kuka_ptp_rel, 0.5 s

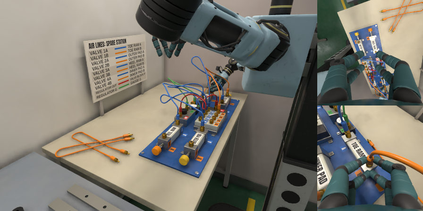R joints 148 145 -142 104 -89 78 -172, 354 -410 82, 47 57 -67, 82 -57 8, 8, tips 19 -12 129, 19 12 130, -19 4 130, -19 -5 130. L joints 120 59 -86 121 -60 107 51, 346 200 397, 0 0 -100, 96 -28 0, 26, tips 18 21 131, 19 -21 131, -19 -21 131, -19 21 131. Torso joints 802. Base. Camera 36 790 495, 47 -79 -40, -86 -51 -2

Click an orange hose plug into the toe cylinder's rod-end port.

R: PTP_REL {A1 -2.62, A2 -2.08, A3 0.62, A4 0.12, A5 2.73, A6 -1.60, A7 -0.35}
R: GRIP(29.7)
R: SET_thumb({thumb_x -0.6, thumb_y -28.8, thumb_z 9.3})
R: SET_index({index_x 0.0, index_y 38.0, index_z 14.6})
R: SET_middle({middle_x 0.0, middle_y 39.8, middle_z 16.8})
R: SET_ring({ring_x 0.0, ring_y -38.4, ring_z 16.5})
L: PTP_REL {A1 0.08, A2 0.09, A3 0.06, A4 0.15, A5 0.10, A6 0.02, A7 0.09}
